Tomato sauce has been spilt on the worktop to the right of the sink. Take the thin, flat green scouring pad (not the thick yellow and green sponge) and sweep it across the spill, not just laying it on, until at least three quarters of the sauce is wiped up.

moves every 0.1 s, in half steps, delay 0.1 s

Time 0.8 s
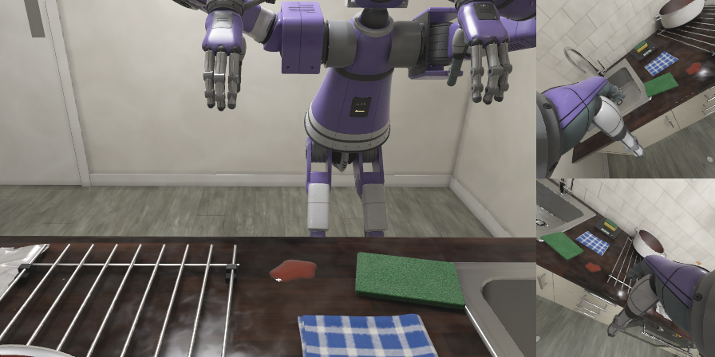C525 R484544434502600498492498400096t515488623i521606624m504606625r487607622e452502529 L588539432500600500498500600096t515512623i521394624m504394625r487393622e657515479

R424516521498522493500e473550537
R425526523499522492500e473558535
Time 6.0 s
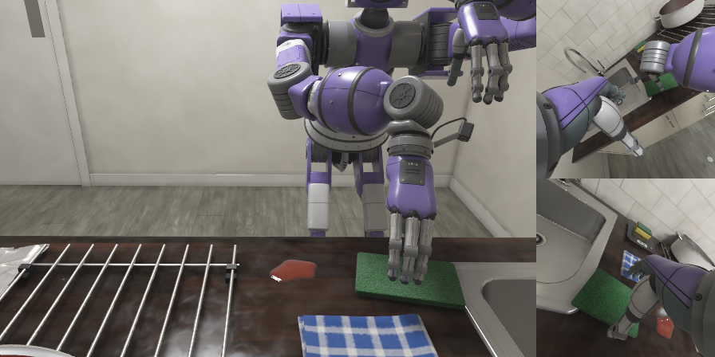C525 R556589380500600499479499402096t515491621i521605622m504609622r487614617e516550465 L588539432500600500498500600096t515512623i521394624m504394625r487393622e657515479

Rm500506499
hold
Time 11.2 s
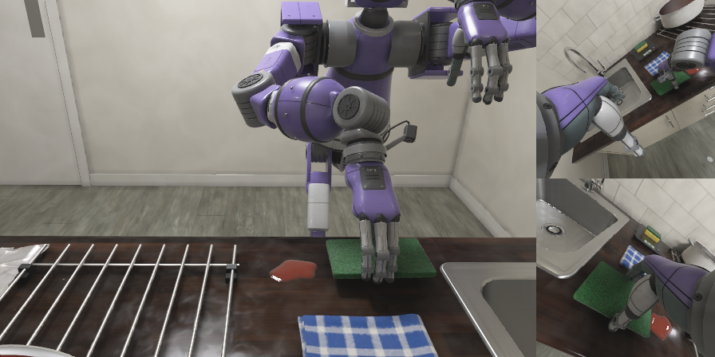C525 R545594386503600498502498400091t515494625i521600625m504601626r487600621e498556471 L588539432500600500498500600096t515512623i521394624m504394625r487393622e657515479

R484520500
R474510499r500498501
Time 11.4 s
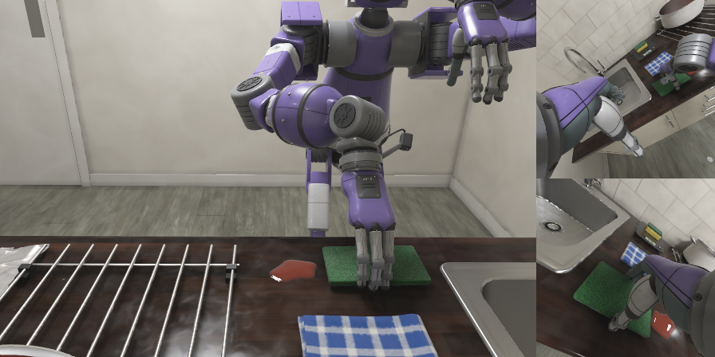C525 R543598386502600498502498400091t515494625i521600625m504601626r488599621e496558472 L588540432500600500498500600096t515512623i521394624m504394625r487393622e657515479

R460504500
R452504501t498503501
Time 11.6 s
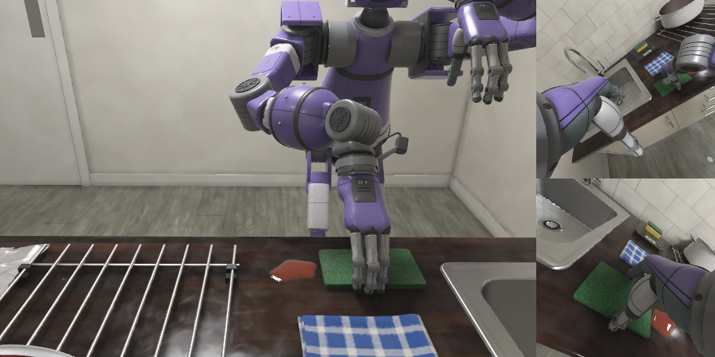C525 R542599385502600498502498400091t516494625i521600625m504601626r488599621e496558472 L588539432500600500498500600096t515512623i521394624m504394625r487393622e657515479

R452504501r501500500
R452504498t498503500
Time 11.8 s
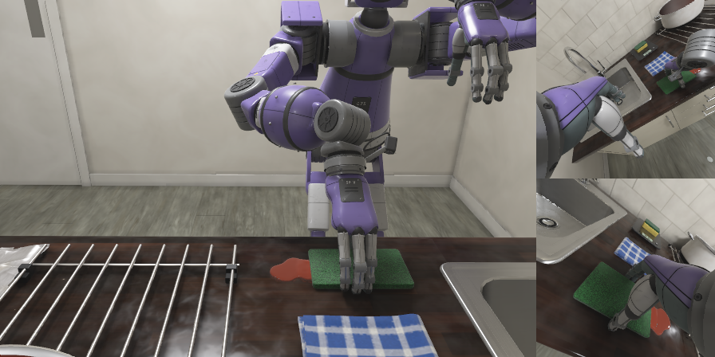C525 R537599386503600498502498400091t516494625i521599625m504601626r488598622e493558473 L588539432500600500498500600096t515512623i521394624m504394625r487393622e657515479

R450504499
R452504501
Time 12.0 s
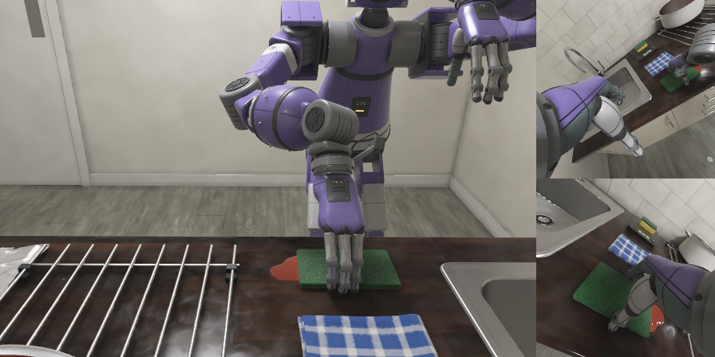C525 R531599385503600498501498400091t516495625i521599625m504601626r488599622e489558475 L588539432500600500498500600096t515512623i521394624m504394625r487393622e657515479

R453502499
R460494500
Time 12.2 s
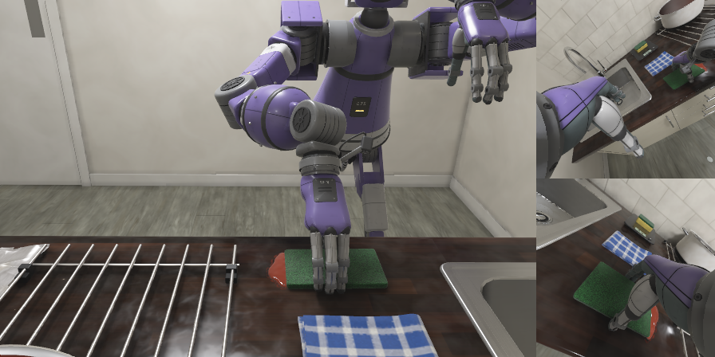C525 R526599385503600498501498400091t515495624i521599625m504601626r488599622e486558476 L588539432500600500498500600096t515512623i521394624m504394625r487393622e657515479

R466486500e480486504
R464486498m500499500r499499500
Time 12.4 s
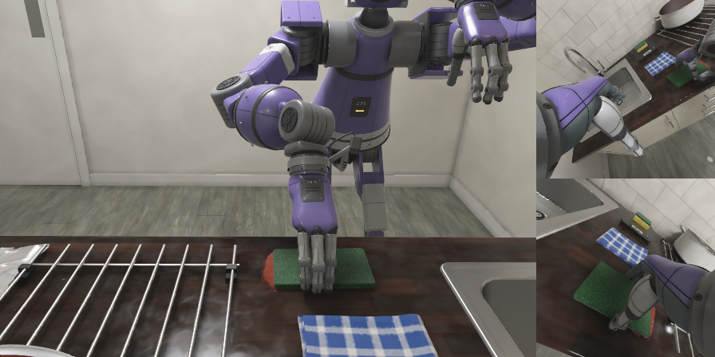C525 R523598385502600498501498400090t515495624i521599625m504601626r488599622e485558477 L588540432500600500498500600096t515512623i521394624m504394625r487393622e657515479

R459496499
R466508500i500498501
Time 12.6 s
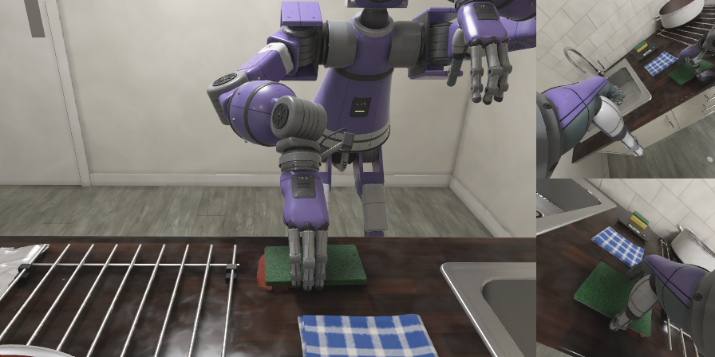C525 R518597385502600498501498400090t514495624i521599625m504601626r488599622e482557478 L588539432500600500498500600096t515512623i521394624m504394625r487393622e656515479

R483516501t500503501
R503512500i500498500
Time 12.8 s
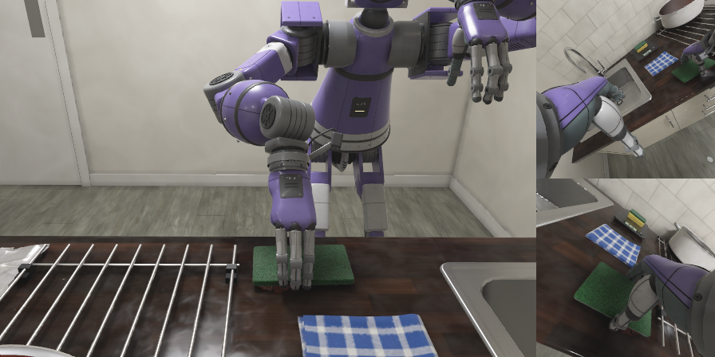C525 R515598385503600498501498400090t514495624i521599626m504600626r487599622e481557478 L588539432500600500498500600096t515512623i521394624m504394625r487393622e657515479

R517504499t501503501
R537504500
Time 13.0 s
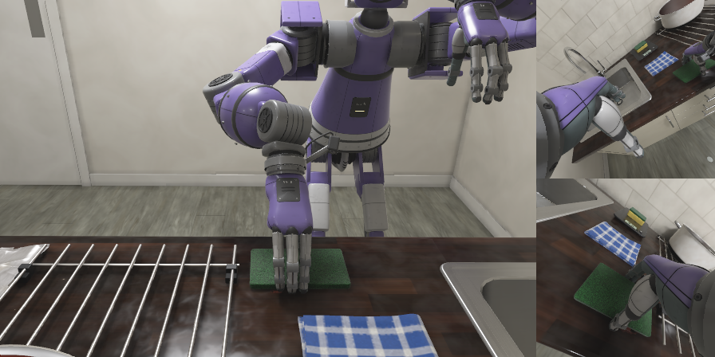C525 R515599385503600498501498400089t514495625i521599626m504600626r487599622e481557478 L588539432500600500498500600096t515512623i521394624m504394625r487393622e657515479

R554504502r500499500
R564504502
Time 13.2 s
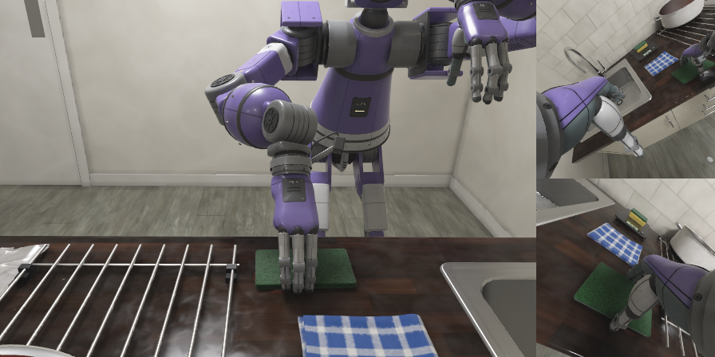C525 R520599385503600498501498400089t513495625i521599625m504600626r487598622e484558477 L588539432500600500498500600096t515512623i521394624m504394625r487393622e656515479

R568504501
R569502499
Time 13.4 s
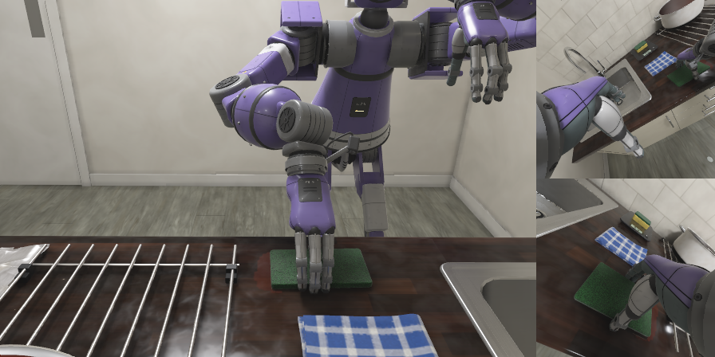C525 R526599385502600498501498400089t513495625i521599625m504601625r487598622e488558475 L588539432500600500498500600096t515512623i521394624m504394625r487393622e656515479

R571502500e538496480
R562502501
